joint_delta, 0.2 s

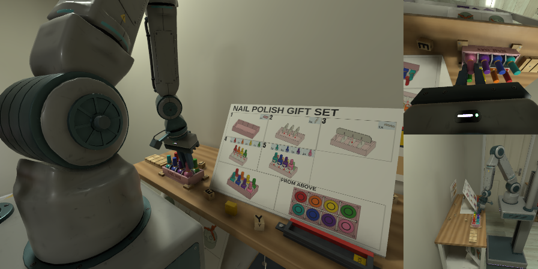R joints -19 28 13 143 -121 13 138, 386 171 72, 29 6 -96, -20 98 0, 15. Torso joints 604. Base. Camera 19 -290 341, 67 69 -27, 71 -70 -6

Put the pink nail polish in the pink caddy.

R511507511500488507509485 B500500500
